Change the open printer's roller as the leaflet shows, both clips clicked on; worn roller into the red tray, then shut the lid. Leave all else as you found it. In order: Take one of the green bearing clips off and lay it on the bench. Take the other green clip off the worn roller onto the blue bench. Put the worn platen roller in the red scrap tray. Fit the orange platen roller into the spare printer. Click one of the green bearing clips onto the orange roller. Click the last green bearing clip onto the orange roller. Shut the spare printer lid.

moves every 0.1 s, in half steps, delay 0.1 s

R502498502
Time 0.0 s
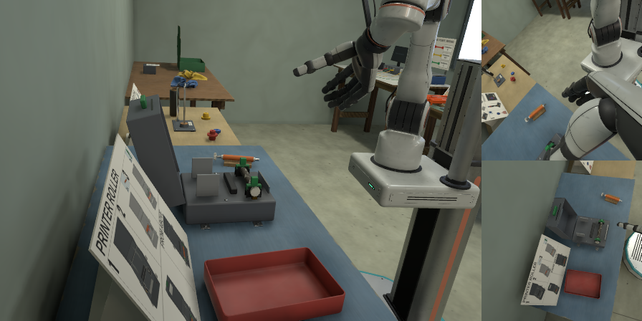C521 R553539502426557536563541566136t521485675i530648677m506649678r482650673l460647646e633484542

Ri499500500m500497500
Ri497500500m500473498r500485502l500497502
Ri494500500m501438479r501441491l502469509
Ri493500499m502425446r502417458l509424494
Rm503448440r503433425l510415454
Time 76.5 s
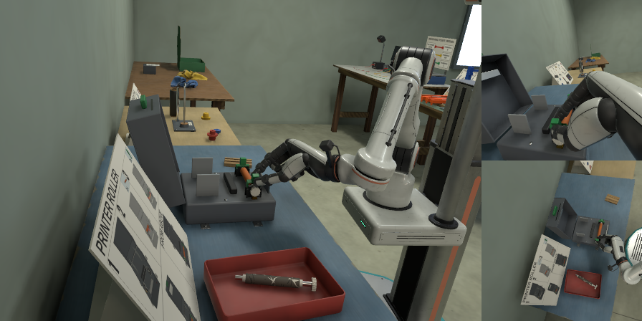C521 R520599480420560509487469594000t522550676i524578678m509564589r485561580l469559572e623527525

R503500494
R503500496494500499500
R502500500484500498500
R499498504477500494500
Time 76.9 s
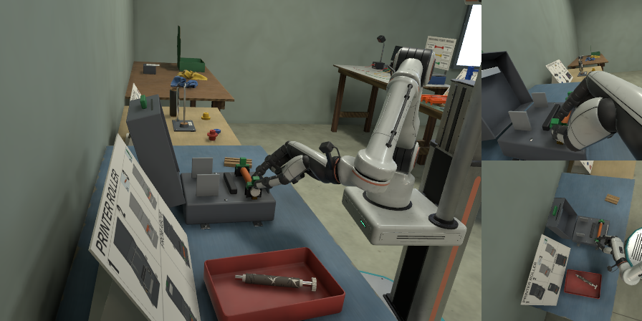C521 R521600479421561508487471595000t521550676i524578678m509564589r485561580l469559572e623527524

R498498510471500491500t504516495
R500500512467500491500
R500500514467498491500
R498502514469498491500
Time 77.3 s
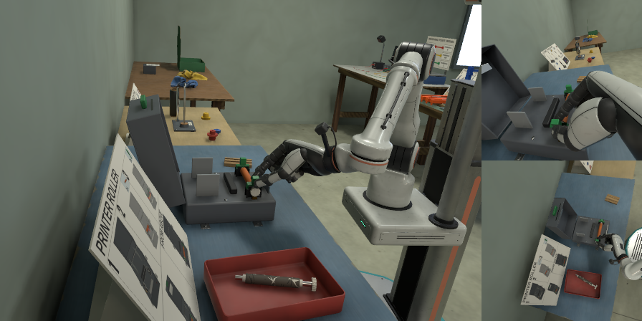C521 R520600480423564496487491599000t521550676i524578678m509564589r485561580l469559572e625523531

R498502514475498494500
R500502512484500496500
R501500508496500497500
R499500506
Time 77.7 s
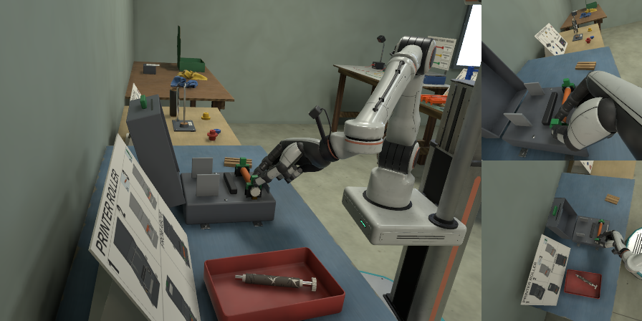C521 R520601482426565484487509599000t521550676i524578678m509564589r485561580l469559572e628520539

R499500504502498500500
hold
hold
R502500502t505526491i504474489m500499501
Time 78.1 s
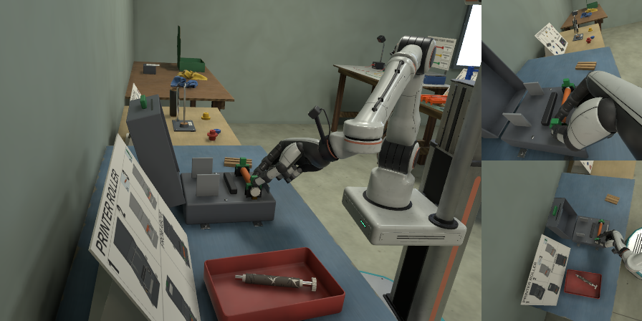C521 R520601482426565484486508599000t522550676i524578678m509564589r485561580l469559572e628520539

R502504502502498500500t506533487i506467484
R500508502t506533486
R499512504t505534486i507465483
R497518504
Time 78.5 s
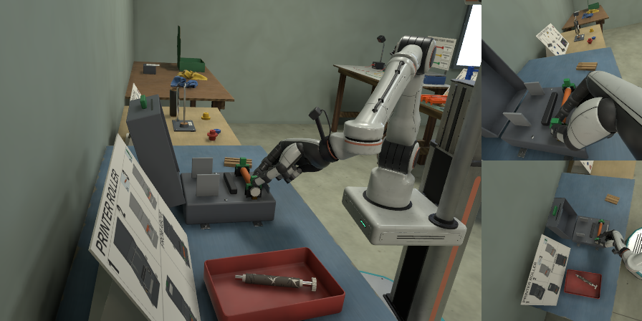C521 R520601482426565484485507599000t523551676i523578678m509563589r485561580l469559572e628520539

R497524504m500501499
R496530501t502534486
R496536501
R496538501
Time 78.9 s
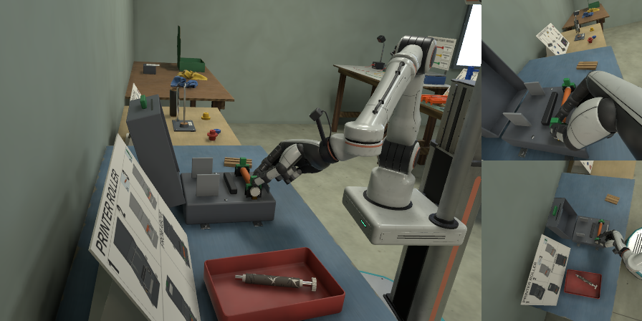C521 R519602483425564483485508599000t524551676i524577678m509564589r485561580l469559572e628520539

R494538501
R494538501
hold
R496530501
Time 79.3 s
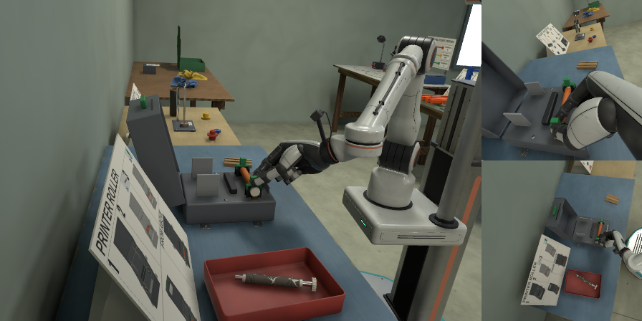C521 R519602483424563483485508598000t525551676i524577678m509564589r485561580l469559572e628520539

R498522502
R498514502
R498510502
R498508502
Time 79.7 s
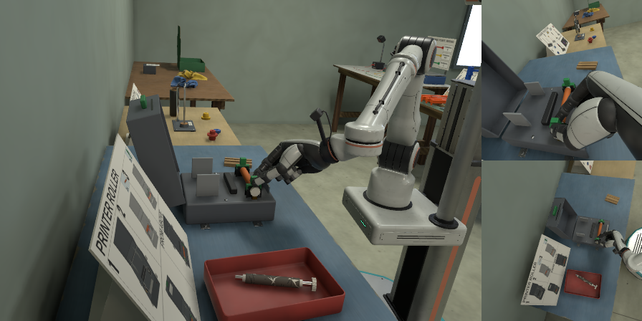C521 R520602483425564483485508599000t524551676i524577678m509564589r485561580l469559572e628520539

hold
hold
hold
R500504502
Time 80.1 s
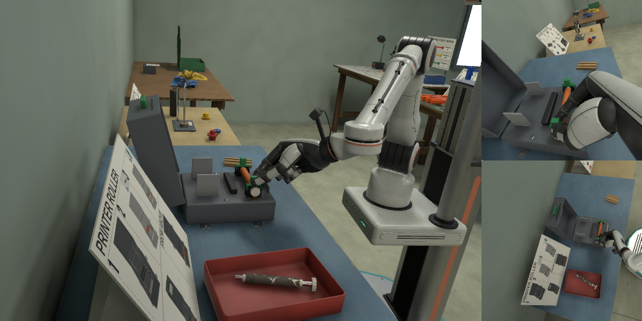C521 R520601482426565484485507599000t523551676i523577678m509564589r485561580l469559572e628520539

R500500502
R500506502
R500512502
R499518504
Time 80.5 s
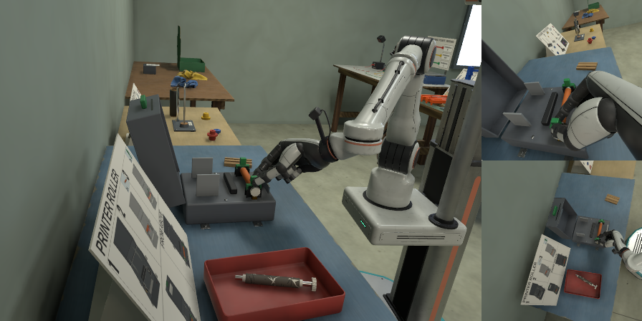C521 R520601482426565484485507599000t523551676i523578678m509564589r485561580l469559572e628520539

R497526504
R496536501
R494544501
R494548501
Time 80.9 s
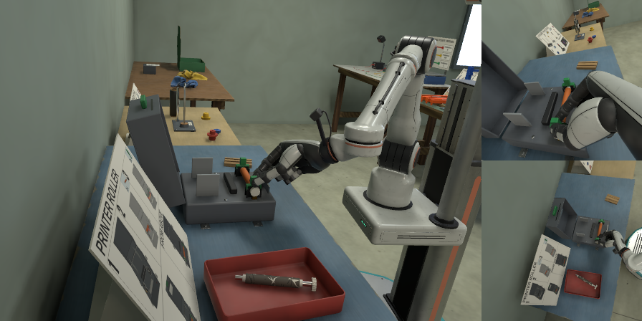C521 R519602483424563483485508599000t524551676i524577678m509564589r485561580l469559572e628520539

R494548501
hold
R492544501
R494534501
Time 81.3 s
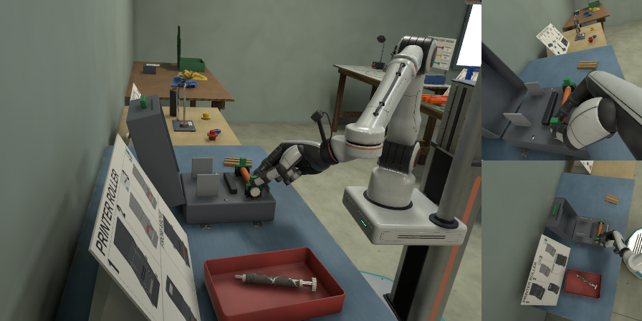C521 R519602483424563483484508598000t525551676i524577678m509564589r485561580l469559572e628520538

R496522501
R498514502
R500508502
hold
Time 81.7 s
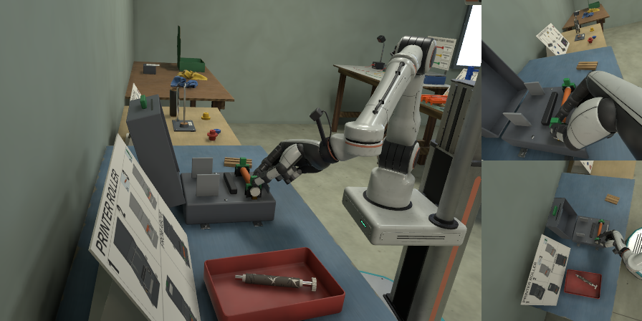C521 R520602483425564483485507599000t524551676i523577678m509564589r485561580l469559572e628520539

hold
hold
R498504502t501526490i505473488
R500498502t500509498i501490497
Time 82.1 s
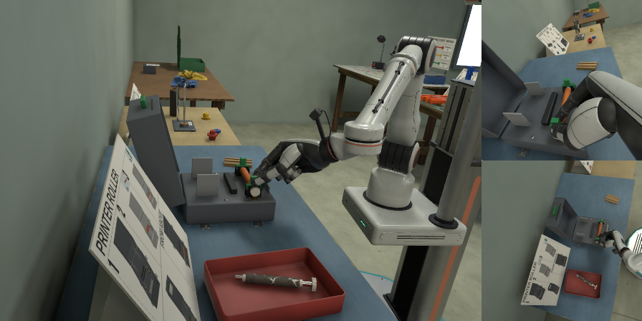C521 R520601483426565484485507599000t523551676i523577678m509564589r485561580l469559572e628520539

R500498502t500499500i500501500
Rt501499500i500501500
R500498502t501498500i500501500
R500494502t501498500i500501500
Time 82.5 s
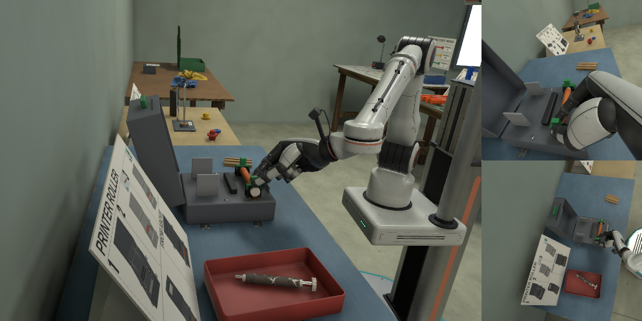C521 R520601482426565484485507599002t523549676i523580678m509564589r485561580l469559572e628520539

R498492502t500495500i499507499m500499502r500499502l500499502
R500492502t499489500i498515499m500500503r501496505
Rm500499507r500497509l501497507
Rt499496500i499507500m499498512r500499506l501499504
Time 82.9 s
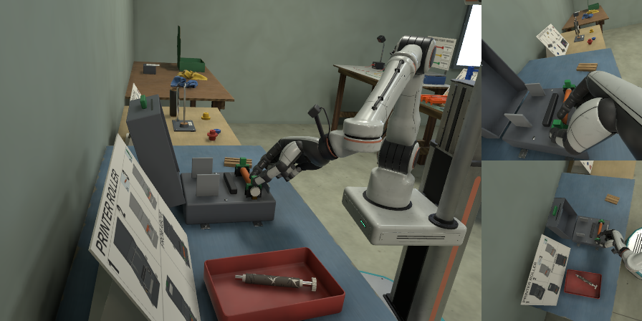C521 R519600482426566484485507599015t522541676i522591678m510564591r486558583l468558574e628520539

R500498502r500500504l501498507
Rm499502505r500500503l501499506
Rm500500503r500500503l501498504
R502500502m500500503r500500503l501500502
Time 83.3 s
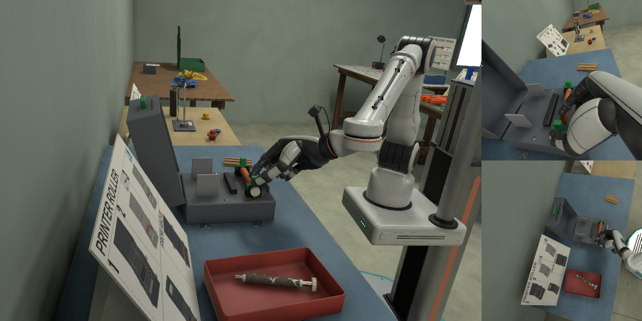C521 R519600482426566484485507599019t522539676i521595678m509563602r486557590l470555583e629520539

Rt499503500i500496500m500499504r500500503
R502502500m500500502
Rt500503500i500496500
Rt500503500i500496500
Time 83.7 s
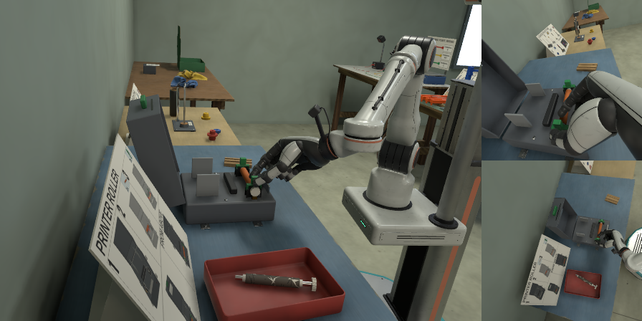C521 R519600482426565484485507599014t521542676i522592678m509561605r486557593l470555584e628520539

Ri500496500
Rt500503500i500496500
Ri501496500m499500500
Rt500503500i501496500
